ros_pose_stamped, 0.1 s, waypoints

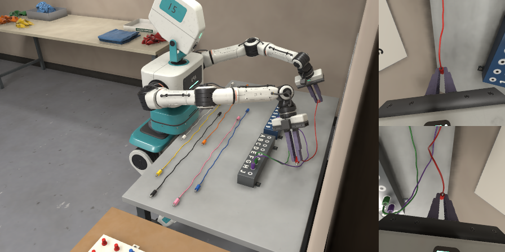R 702 -226 121, 38 -33 -86, 90 -10 43, 13. L 701 315 125, 40 31 -86, -89 -9 -45, 13. Base. Camera 817 -1352 923, -39 76 -52, 89 45 -2
right_pose: {position: {x: 0.7024, y: -0.2260, z: 0.1210}, orientation: {x: 0.739, y: 0.621, z: 0.039, w: 0.258}}
right_gripper: {position: 0.0128}
left_pose: {position: {x: 0.7011, y: 0.3152, z: 0.1250}, orientation: {x: -0.738, y: 0.622, z: -0.053, w: 0.258}}
left_gripper: {position: 0.0128}
base: {forward: 0.0000, left: 0.0000, turn_left: 0.000}

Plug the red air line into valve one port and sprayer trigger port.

right_pose: {position: {x: 0.6963, y: -0.1989, z: 0.1337}, orientation: {x: 0.799, y: 0.549, z: 0.095, w: 0.227}}
right_gripper: {position: 0.0063}
left_pose: {position: {x: 0.6942, y: 0.3126, z: 0.1373}, orientation: {x: -0.797, y: 0.549, z: -0.111, w: 0.228}}
left_gripper: {position: 0.0000}
base: {forward: -0.0002, left: 0.0000, turn_left: 0.000}
